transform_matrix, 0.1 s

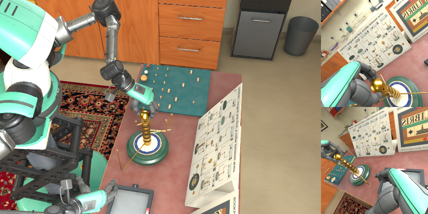R 296 -336 924, -8 88 -48, 96 -5 -27, 96, tips 15 -12 123, 21 106 124, 4 106 125, -13 107 122, -28 104 102. L 469 -97 973, 1 0 -100, -97 25 -1, 27, tips 13 -25 124, 23 -68 125, 6 -66 124, -10 -43 56, -22 -42 51. Base. Camera 493 -870 1869, 3 67 -74, 100 -7 -2
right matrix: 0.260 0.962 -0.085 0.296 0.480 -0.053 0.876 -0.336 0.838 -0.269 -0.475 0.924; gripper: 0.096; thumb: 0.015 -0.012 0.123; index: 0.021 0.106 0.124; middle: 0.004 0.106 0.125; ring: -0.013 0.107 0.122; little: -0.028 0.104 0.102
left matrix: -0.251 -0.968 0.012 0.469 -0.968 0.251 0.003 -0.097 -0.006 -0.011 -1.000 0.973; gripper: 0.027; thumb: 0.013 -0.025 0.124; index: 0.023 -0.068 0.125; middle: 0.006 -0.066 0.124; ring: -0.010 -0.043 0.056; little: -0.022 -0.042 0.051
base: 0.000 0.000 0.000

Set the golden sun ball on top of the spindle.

right matrix: 0.261 0.962 -0.085 0.296 0.480 -0.053 0.876 -0.336 0.838 -0.269 -0.475 0.923
left matrix: -0.663 -0.748 0.012 0.469 -0.748 0.663 -0.003 -0.097 -0.005 -0.011 -1.000 0.972; gripper: 0.012; thumb: 0.016 -0.039 0.121; index: 0.022 -0.059 0.122; middle: 0.006 -0.061 0.122; ring: -0.011 -0.043 0.056; little: -0.021 -0.042 0.051
